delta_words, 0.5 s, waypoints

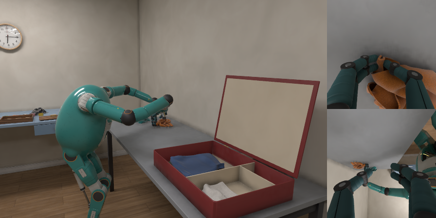R -47 381 1714, -32 64 70, -91 0 -41, 40, tips 0 -29 145, 12 28 147, -12 28 146. L -86 593 2321, 0 100 -1, 23 0 97, 10, tips 0 12 142, 12 -15 145, -12 -14 144. Base. Camera 608, 0 18 98, 100 0 0

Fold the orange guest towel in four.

R down 1 away 1 tipaway 0t500501500i500500500m500500500 L down 1 open 20t500512504i500493501m500493502 B500500500
